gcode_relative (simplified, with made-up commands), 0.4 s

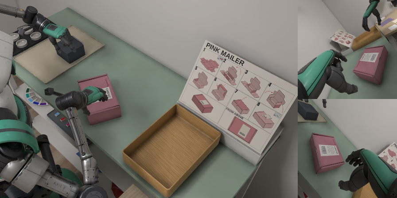R 368 -11 999, 13 11 -99, 76 63 17, 61, tips 15 9 124, 21 84 126, 4 84 125, -13 85 122, -28 87 109. L 364 337 1021, 27 -32 -91, -58 70 -42, 55, tips 15 1 124, 15 -94 126, 6 -44 74, -10 -40 66, -21 -39 59. Base. Camera 222 -832 1947, 29 60 -75, 90 -43 0

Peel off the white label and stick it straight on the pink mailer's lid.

M2
